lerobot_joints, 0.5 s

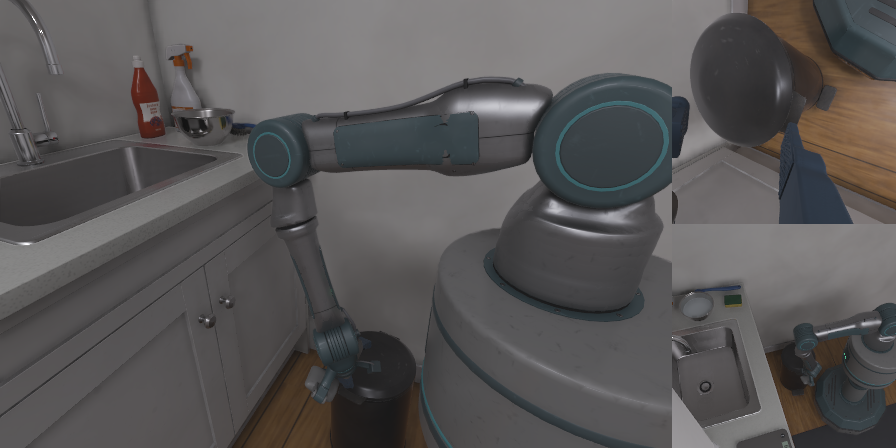R joints -18 93 106 48 -35 -43, 391 -1 432, 20 -37 -91, -25 88 -41, 90. Torso joints 159. Camera -36 451 1163, 65 -62 -43, -69 -73 1
{"j1.pos": -17.8, "j2.pos": 92.8, "j3.pos": 106.4, "j4.pos": 48.2, "j5.pos": -34.6, "j6.pos": -43.3, "grip.pos": 100, "t1.pos": 159.5}

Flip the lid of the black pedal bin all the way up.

{"j1.pos": -19.3, "j2.pos": 95.4, "j3.pos": 103.5, "j4.pos": 51.1, "j5.pos": -35.1, "j6.pos": -44.5, "grip.pos": 100, "t1.pos": 159.4}
